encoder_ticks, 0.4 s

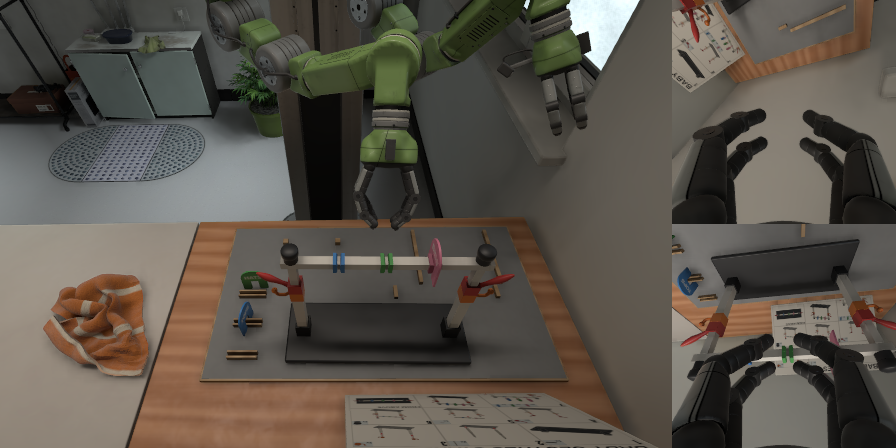R joints -45 15 50 51 10 -110 -11, 580 148 320, 57 -4 -82, 7 100 1, 21, tips 18 -18 147, 18 19 147, -18 18 146, -18 -18 146. L joints 40 -26 76 92 50 -135 -10, 420 482 408, 44 37 -82, -87 41 -29, 40, tips 18 28 146, 18 -28 146, -18 -27 146, -18 28 146. Torso joints 804. Base. Camera 999 80 786, -66 -2 -75, -2 100 -2
1537,2213,2618,2627,2161,797,1921,21,18,-18,147,18,19,147,-18,18,146,-18,-18,146,2502,1750,2912,3090,2617,517,1932,40,18,28,146,18,-28,146,-18,-27,146,-18,28,146,804,0,0,2048

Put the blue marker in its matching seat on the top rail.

1592,1979,2689,2789,2162,798,1906,21,18,-18,146,18,18,146,-18,18,146,-18,-19,146,2502,1751,2909,3091,2615,520,1930,40,18,28,146,18,-28,146,-18,-27,146,-18,28,146,804,0,0,2048
